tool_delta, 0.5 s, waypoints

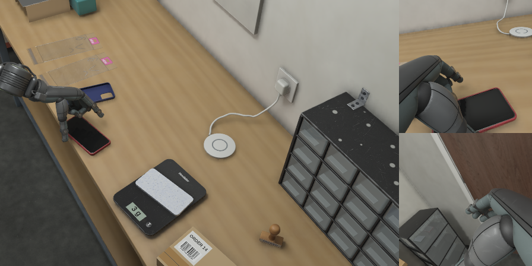R -269 900 -128, 69 45 57, 67 -9 -74, 114, tips 18 -13 147, 25 124 148, 5 125 149, -15 125 145, -33 123 122. L -287 1079 976, 34 90 -27, -67 3 -74, 83, tips 18 13 147, 18 -124 148, 7 -52 94, -12 -48 78, -26 -47 71. Camera 1123, 5 74 67, 100 -7 0

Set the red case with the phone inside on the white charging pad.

R500500500500500500500 L497500508498506500490t500494501i500509501m500501495r500500500l500501500
